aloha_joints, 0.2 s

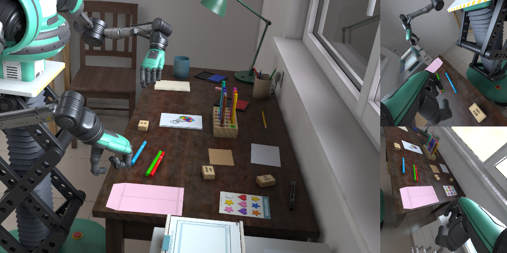R joints -22 43 34 116 76 -80 -43, 348 -401 200, 0 0 -100, 76 65 0, 14, tips 18 26 107, 17 67 108, 7 44 74, -10 40 66, -21 39 60. L joints 15 47 -16 115 85 -92 -63, 348 188 197, 0 1 -100, 17 99 1, 14, tips 17 -26 106, 17 -67 108, 6 -43 74, -10 -40 66, -22 -39 59. Torso joints 338. Base. Camera 543 -1279 780, -2 90 -44, 100 6 8
[0.257, 0.815, -0.282, 2.013, 1.479, -1.610, -1.108, 0.15, 0.017, -0.026, 0.106, 0.017, -0.067, 0.108, 0.006, -0.043, 0.074, -0.010, -0.040, 0.066, -0.022, -0.039, 0.059, -0.378, 0.749, 0.592, 2.020, 1.333, -1.402, -0.746, 0.15, 0.018, 0.026, 0.107, 0.017, 0.067, 0.108, 0.007, 0.044, 0.074, -0.010, 0.040, 0.066, -0.021, 0.039, 0.060, 0.338, 0.000, 0.000, 0.000]

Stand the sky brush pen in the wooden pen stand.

[0.268, 0.794, -0.325, 2.031, 1.404, -1.590, -0.984, 0.15, 0.017, -0.026, 0.106, 0.017, -0.067, 0.108, 0.006, -0.044, 0.074, -0.010, -0.040, 0.066, -0.021, -0.039, 0.059, -0.377, 0.750, 0.591, 2.019, 1.334, -1.402, -0.746, 0.15, 0.018, 0.027, 0.107, 0.018, 0.068, 0.108, 0.007, 0.044, 0.074, -0.010, 0.040, 0.066, -0.021, 0.039, 0.060, 0.338, 0.000, 0.000, 0.000]
